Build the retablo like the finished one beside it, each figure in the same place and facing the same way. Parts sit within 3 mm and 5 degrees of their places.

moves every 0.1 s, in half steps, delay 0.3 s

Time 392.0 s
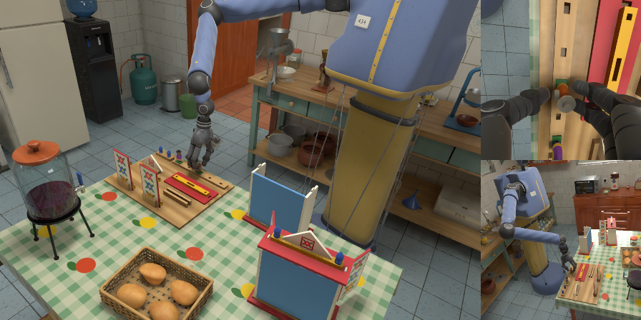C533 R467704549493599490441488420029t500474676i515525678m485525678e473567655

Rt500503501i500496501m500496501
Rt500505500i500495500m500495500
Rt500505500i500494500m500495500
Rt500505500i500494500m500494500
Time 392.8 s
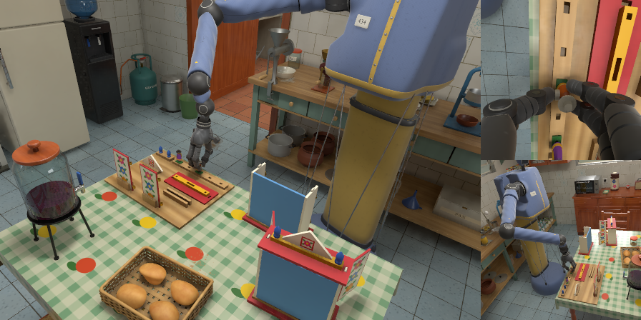C533 R467704549493599490441488420014t500480677i515517679m485517679e473567655

hold
Rm500491497
hold
hold
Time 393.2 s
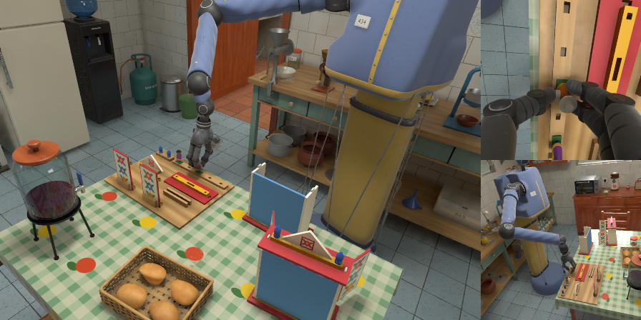C533 R467704549493599490441488420012t500482676i515516678m485517678e473567655

R502486499
R502472499
R504454499
R507438498
R510412494e495462511
R521396489e493454504
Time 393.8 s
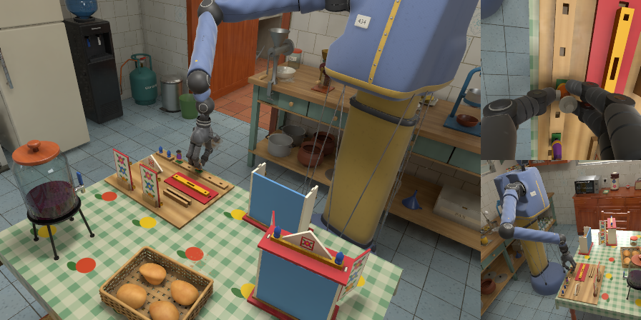C533 R467702549493599490441488420012t500482676i515516678m485517678e473566655

R554410473500496502500e492468490
R589438457500490502500e490486466
R611460444500488500500e488502449
R616472441500490500500e487506437
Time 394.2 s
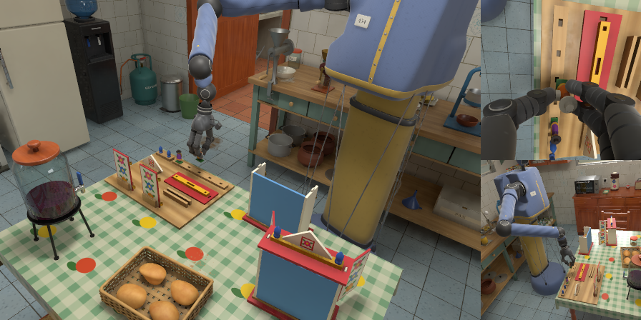C533 R470682548493599489441487420012t500482676i515516678m485517678e472557657

R618478441498490500500e491512432
R618480441498488501500e491510423
R618480443498488501500
R618478443498488500500
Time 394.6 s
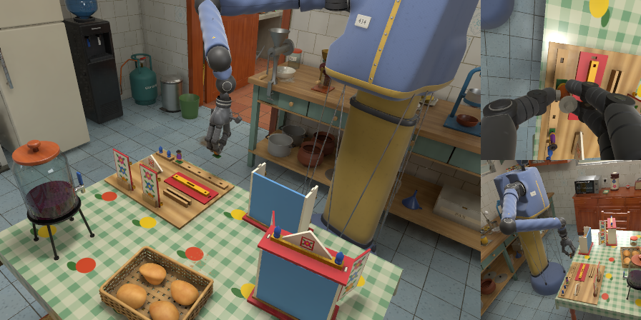C533 R493675536492599488448485416012t500482676i515516678m485517678e469558644

R618480443498488500500
R616480443498490501500e502508393
R616480443498490501500
R618480441498488500500e515498376
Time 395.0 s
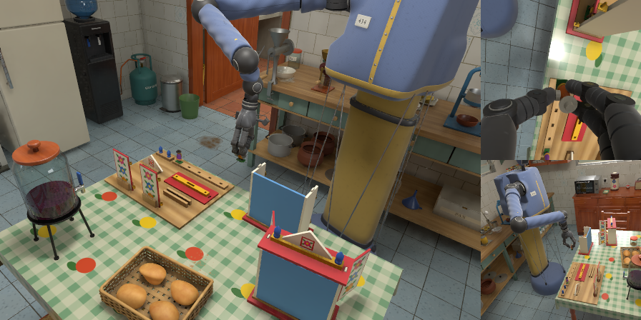C533 R515671526492599485455484412012t500482676i515516678m485517678e469560629

R612484442500490500500e518474364
R601486437498494500500e523466368
R563502423498506500500e529462379
R515524407500522500500e527480404
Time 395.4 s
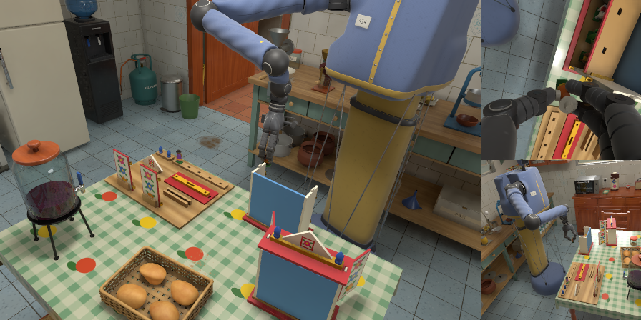C533 R542667513493598483463481409012t500482676i515516678m485517678e472559595

R472534408500530500500e521502441
R453536426498532500500e512518476
R455528451498526500500
R471516470498516500500
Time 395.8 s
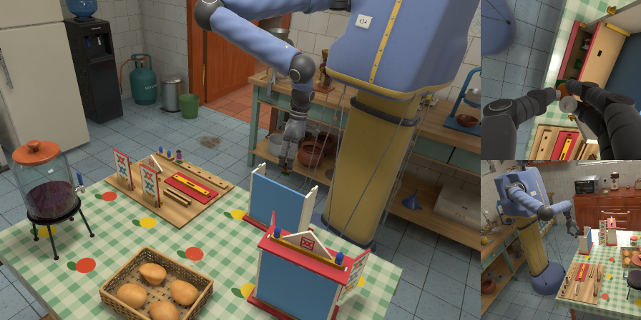C533 R553669498491598483458481411012t500482676i515516678m485517678e478554575

R485506486498508501500
R497500495
hold
hold
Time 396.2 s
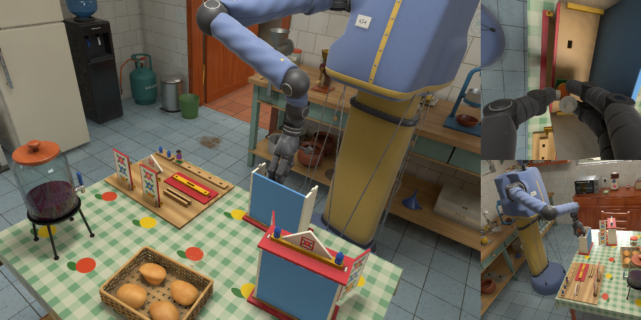C533 R544675486489598485442481421012t500482676i515516678m485517678e480557571

hold
hold
R502498500
R502498500
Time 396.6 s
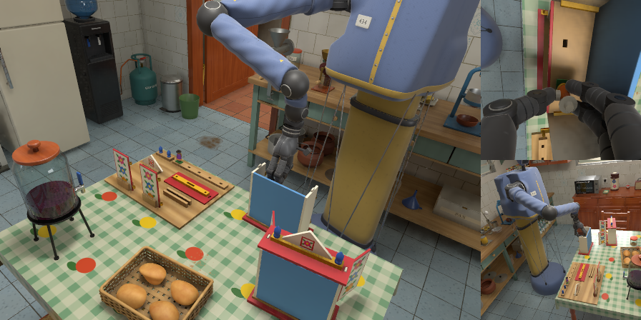C533 R544675486488598484442480421012t500482676i515516678m485517678e480557571

hold
R502498500
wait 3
R499502498502496499500
R497504495504494499500
R497506495504496499500
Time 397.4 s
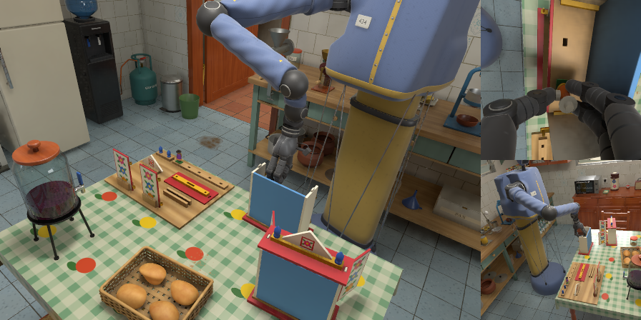C533 R543676486488598484442480421012t500482676i515516678m485517678e480557571

R499506498502496499500
R500508500
R502508500
R502508500
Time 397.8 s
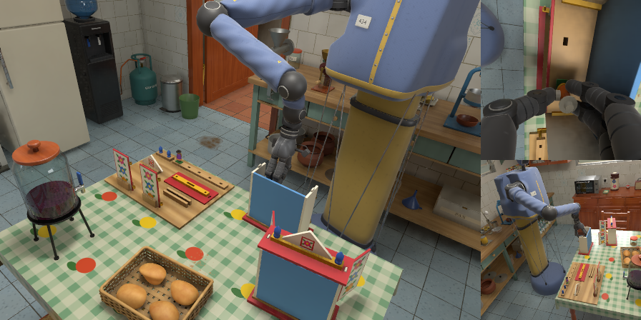C533 R543677485490598486444483419012t500482676i515516678m485517678e480558571

R502506499
hold
hold
hold
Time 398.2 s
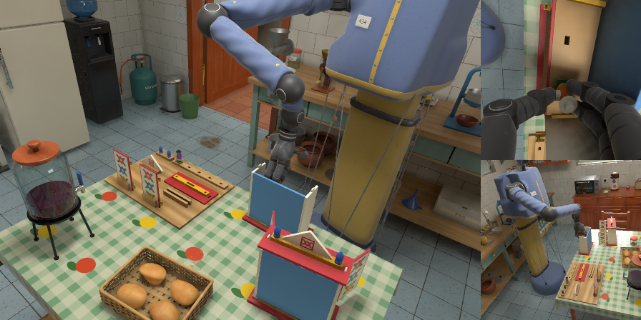C533 R542679485490599486445483418012t500482676i515516678m485517678e480559571

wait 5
R504498499t500506498i500495498m500494498
Rt500501500i500499500m500499500
Rt500499500i500501500m500501500
Rt500497500i500503500m500503500
hold
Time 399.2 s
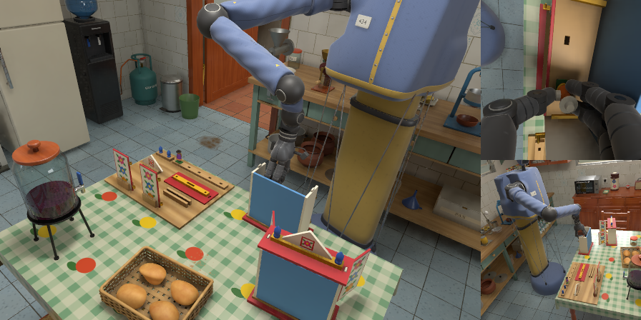C533 R542679485490599486445483418012t500482676i515516678m485517678e480559571

R502498500
hold
Rt500501500
R502498499497500503500t500497500i500504500m500505500
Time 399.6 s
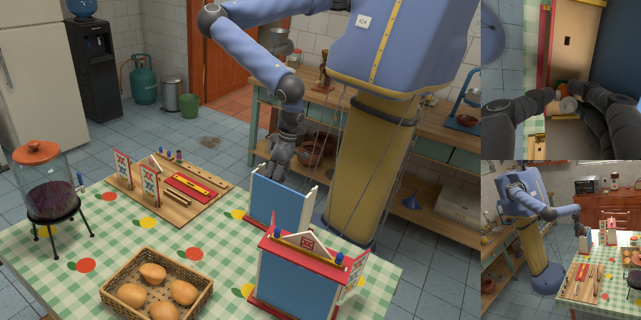C533 R542679485490599486445483419018t500479676i515519678m485519678e480559571

R504498501494500507500
R506492501492500506500t500494500i500506500m500508500
R504482501493500504500
R504466501495500503500m500502500
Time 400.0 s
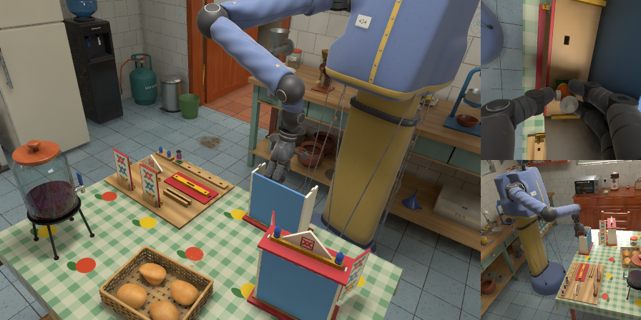C533 R542679485489598485445481419020t500478676i515520678m485521678e480560571

R504450501495500505500i500502500
R514444510495496505500
R532454529497490503500e491472510
R549458552500480500500e489468518
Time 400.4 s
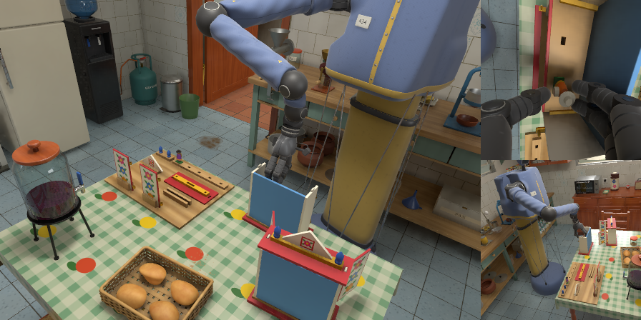C533 R542673485485597479446474420030t500473676i515525678m485527678e479556573

R556456572504470499500e483436518
R538440576507460498500t500495500i500505500m500504500e478416538
R502416565511452497500e469410573
R471402550516450496500i500504500m500504500
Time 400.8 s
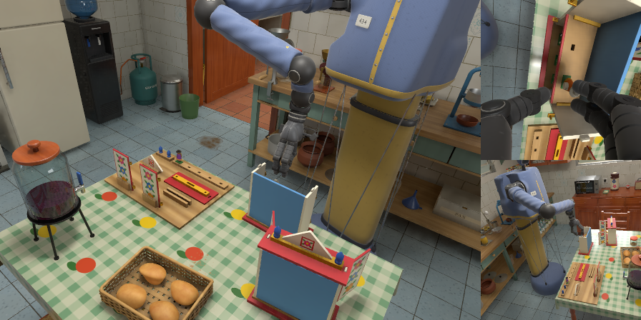C533 R549665493486596476455473415030t500473676i515526678m485526678e478551574

R454396542520450495500
R454402536519452497500
R460412527517458498500e491426560
R470434519513468499500e498438541
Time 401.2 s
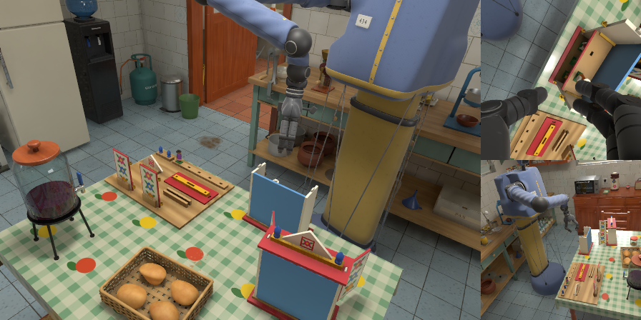C533 R546645507497598482490482402039t500468676i515530678m485530678e471529590

R481454512509478498500e501448529
R490472508506488500500e502466515
Re500484508
hold
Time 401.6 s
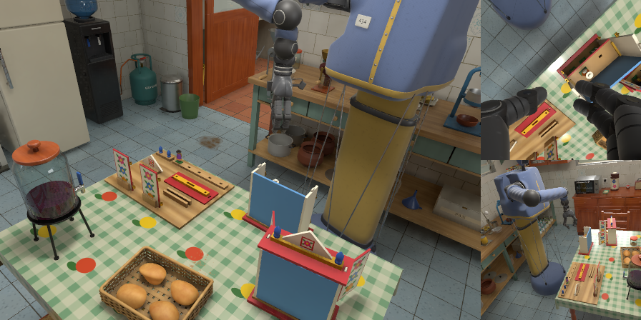C533 R539631512501599490513490401040t500468676i515530678m485530678e470517597

R502498499500500500500
hold
B500503504
B500512515
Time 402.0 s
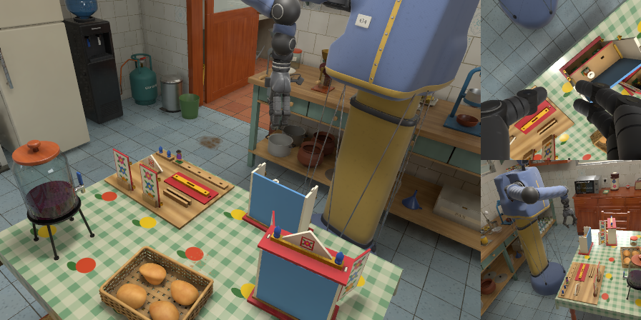C533 R538629513501600492516492402040t500468676i515530678m485530678e471512599

R505498497 B499524531
B497536547
B496546559
B496551566
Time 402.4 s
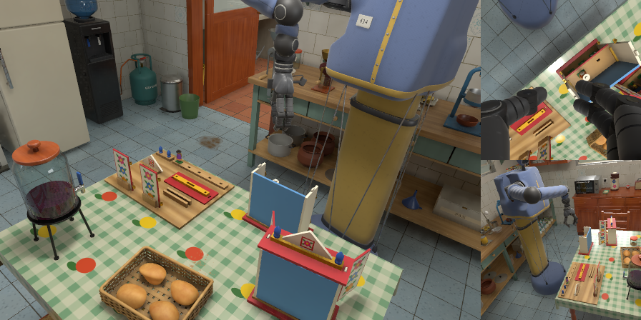C533 R544629505502600491520491403040t500468676i515530678m485530678e474512586

B497551566
B497548562
B497539550
B498527535
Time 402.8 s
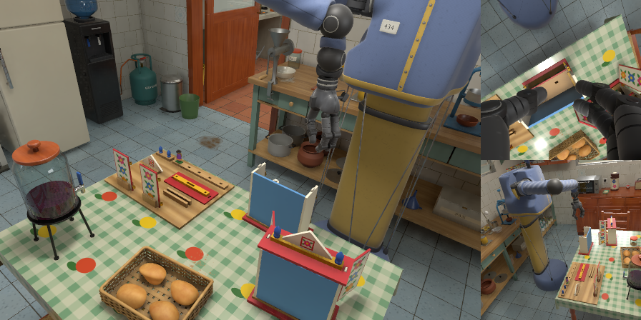C533 R579629469503600493538492408040t500468676i515530678m485530678e494512538

B500513518
hold
hold
hold
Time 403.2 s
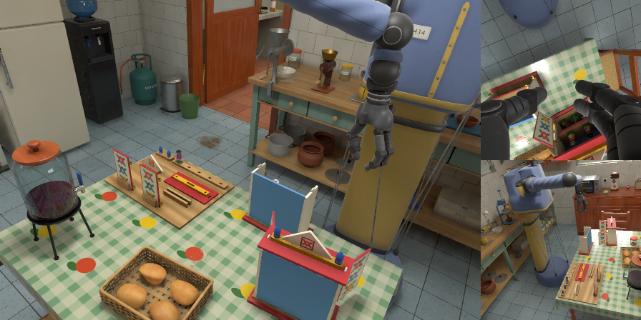C533 R602629454503600493548492413040t500468676i515530678m485530678e508512513

hold
hold
hold
hold
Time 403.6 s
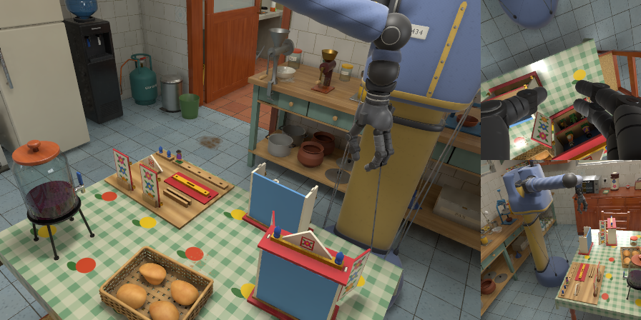C533 R599629454505600492548491413040t500468676i515530678m485530678e508513513

hold
hold
hold
R494500507500502500500i500499500m500499500
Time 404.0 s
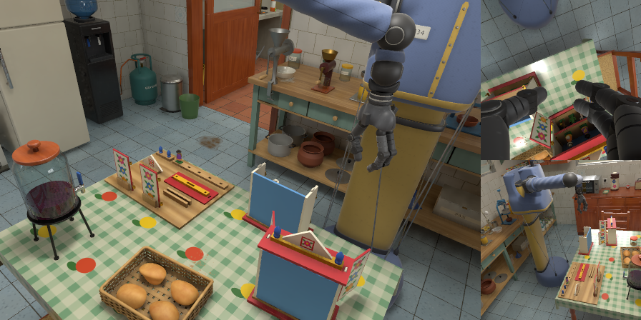C533 R601629454504600493548492413040t500468676i515530678m485530678e508512513

R483504516500504500500t500504499i500496499m500496499
R460510535500510500500t500501500i500498500m500498500
R440514551500514500500t500506499i500495499m500495499
R420518564498518500500t500499501i500501501m500501501e449520613
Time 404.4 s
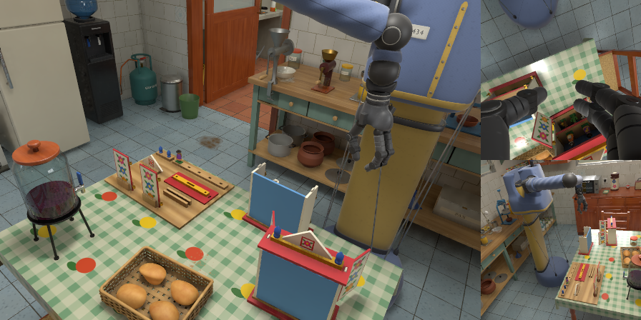C533 R598630455504600492546491412039t500469676i515530678m485530678e506513516

R409522572498520500500e451520626
R406524577500520500500e452524639
R405524575500520500500i500501500m500501500e459528644
R407524573500520502500e467528644
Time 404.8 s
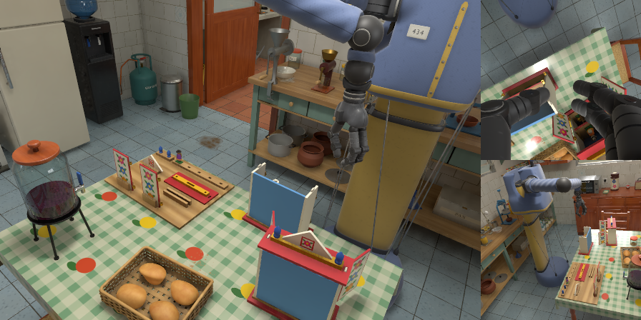C533 R584633466504600491537491408033t500472676i515527678m485527678e499516530

R405524575500522502500e477528647
R405524575500522500500e484526651
R403522574500522500500
R402524576500522502500
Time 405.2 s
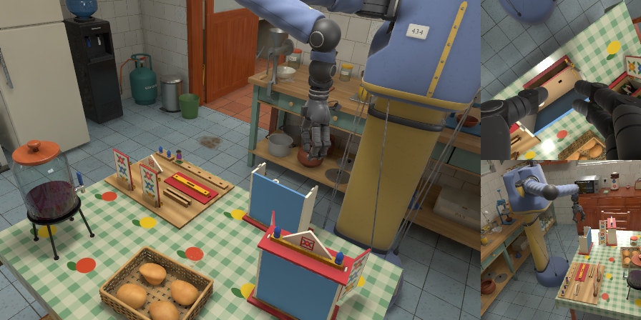C533 R560640483502600490521490403037t500470677i515529678m485529678e488522567

R402528576500522502500
R405524573500520502500
R405522575500520502500
R403524574500522502500e528518618
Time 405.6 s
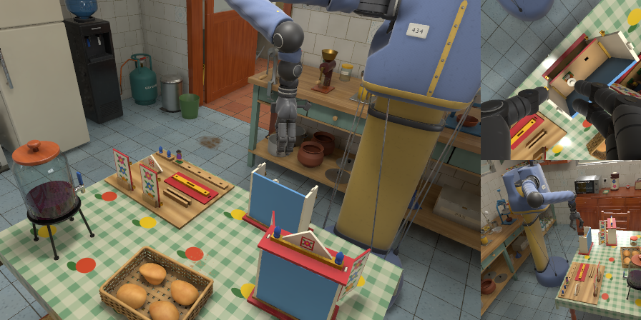C533 R537646499501599489505489401037t500470677i515529678m485529678e487528598

R403524574500522502500e530516611
R403522572500520502500e533516599
R400524576500522502500
R402524576500522502500
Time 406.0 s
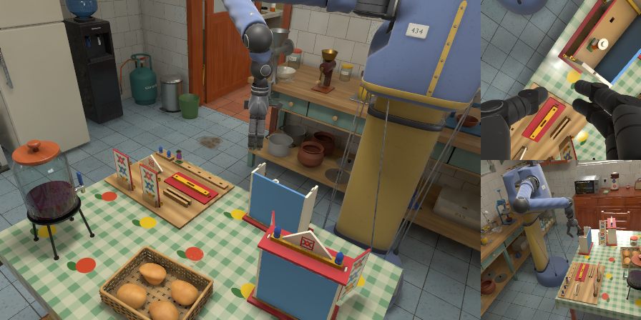C533 R516651514500599489490489401037t500470677i515529678m485529678e492532623

R404526577500522502500
R403522574500522502500
R401524574500522502500
R403524574501520502500
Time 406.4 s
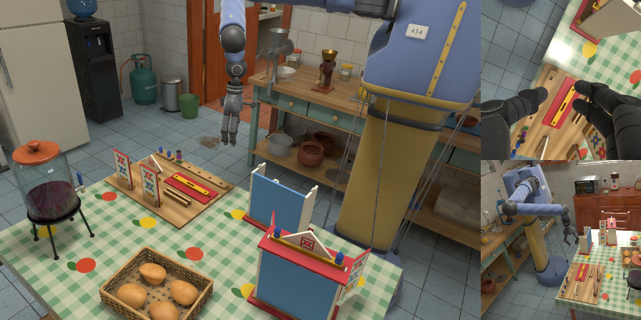C533 R497656528498599489476489404037t500470677i515529678m485529678e497535638

R405524575501520502500
R400522576500522502500
R402524576500522502500
R405524575500520502500
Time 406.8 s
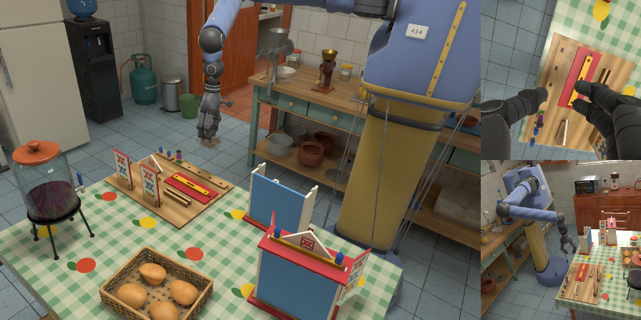C533 R475662544497599489462489408037t500470677i515529678m485529678e503537650

R405526573500520502500
R421534560499518504500
R443542545499514504500
R471540524
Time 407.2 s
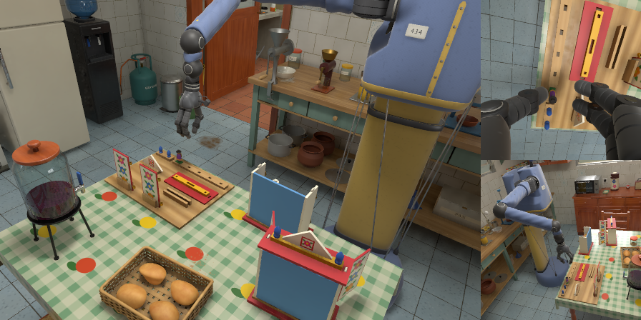C533 R451669561495599489446488417037t500470677i515529678m485529678e506537656

R492530508501502502500
R502514500
hold
hold
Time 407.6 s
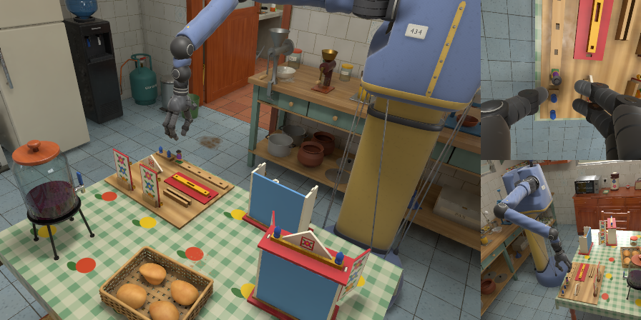C533 R442678567494599489441488420037t500470677i515529678m485529678e505538654

R504496499
hold
hold
R502494499
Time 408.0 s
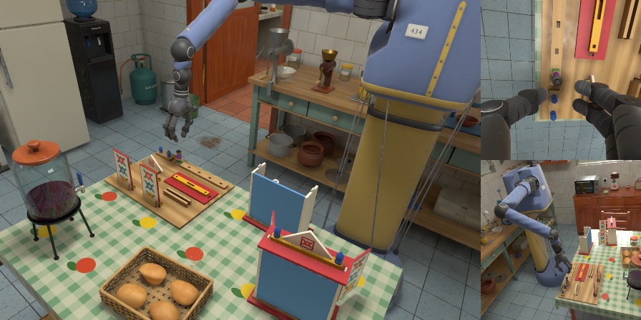C533 R442678567493599490441488420037t500470677i515529678m485529678e505538654

R505494497
hold
hold
R502496500
hold
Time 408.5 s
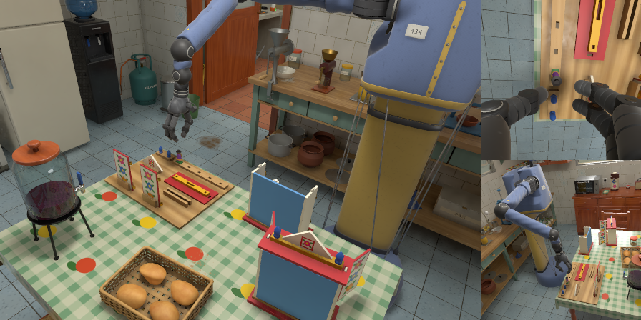C533 R442678567493599490441488420037t500470677i515529678m485529678e505538654

R502500500
R504510501
R503528503500502500500
R501546502
R501560504
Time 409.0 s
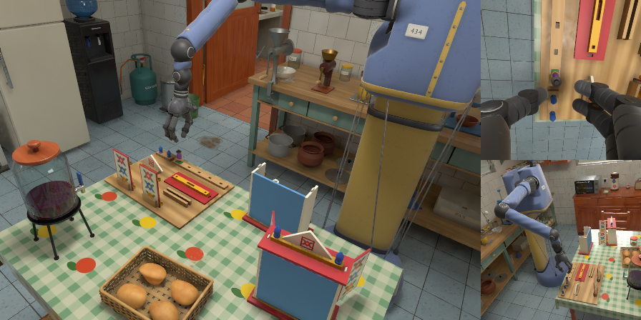C533 R442679567493599490441488420037t500470677i515529678m485529678e504538653

R503566505
R503562505498502501500
R503550503
R503536503t500505500i500495500m500495500
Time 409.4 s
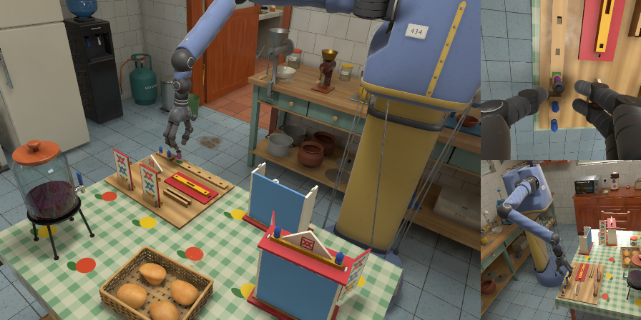C533 R442690567493599490441488420037t500470677i515529678m485529678e502539649

R504522501500500500500
R504512499t500505500i500495500m500495500
Rt500503499i500497499m500497499
Rt500501500i500499500m500499500
